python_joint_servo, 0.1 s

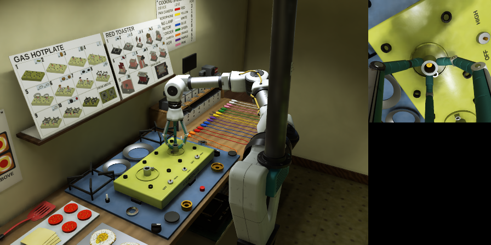R joints 114 62 -117 83 -78 83 73, 562 -388 101, 0 1 -100, -57 82 1, 27, tips 0 -20 199, 17 10 199, -17 9 200. Torso joints 340. Base. Camera -216 776 914, 48 -76 -44, -85 -53 -1
arm.servo_j([1.993, 1.076, -2.050, 1.440, -1.370, 1.446, 1.275])
arm.gripper.move(0.027)
arm.move_thumb(0.000, -0.020, 0.199)
arm.move_index(0.017, 0.010, 0.199)
arm.move_middle(-0.017, 0.009, 0.200)
torso.move(0.340)
base.move(0.000, 0.000, 0.000)

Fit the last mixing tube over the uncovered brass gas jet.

arm.servo_j([1.990, 1.077, -2.052, 1.440, -1.371, 1.441, 1.274])
arm.gripper.move(0.011)
arm.move_thumb(0.000, -0.014, 0.198)
arm.move_index(0.011, 0.007, 0.197)
arm.move_middle(-0.009, 0.004, 0.197)
